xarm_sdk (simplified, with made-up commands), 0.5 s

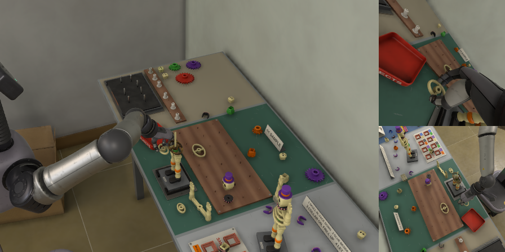R 554 -63 42, 0 0 -100, 98 -19 0, 29, tips 13 18 104, 20 60 105, 5 60 105, -9 36 47. Base. Camera -83 -1155 1245, 43 62 -66, 83 -56 1
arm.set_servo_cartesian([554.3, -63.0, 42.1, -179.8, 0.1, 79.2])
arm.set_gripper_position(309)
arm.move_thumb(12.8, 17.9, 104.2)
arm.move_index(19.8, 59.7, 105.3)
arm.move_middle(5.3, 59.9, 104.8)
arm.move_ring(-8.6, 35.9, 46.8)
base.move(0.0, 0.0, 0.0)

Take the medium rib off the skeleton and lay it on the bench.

arm.set_servo_cartesian([553.4, -62.7, 3.2, -179.9, 0.0, 79.2])
arm.set_gripper_position(152)
arm.move_thumb(13.7, 31.3, 101.4)
arm.move_index(19.6, 53.1, 104.0)
arm.move_middle(5.1, 53.2, 102.7)
arm.move_ring(-8.6, 35.9, 46.7)
